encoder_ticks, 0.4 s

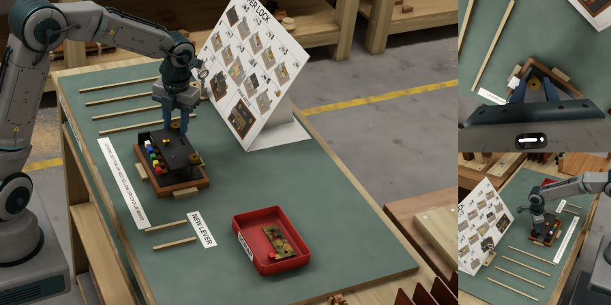R joints -29 17 -21 104 8 59 148, 517 99 975, 1 1 -100, 61 -79 0, 36. Torso joints 438. Base. Camera -86 -1337 2104, 37 70 -61, 90 -43 6
1713,2245,1808,3231,2136,2723,3728,36,438,0,0,2048

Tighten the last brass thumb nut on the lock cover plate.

1804,2241,1917,3225,2101,2725,3125,36,438,0,0,2048
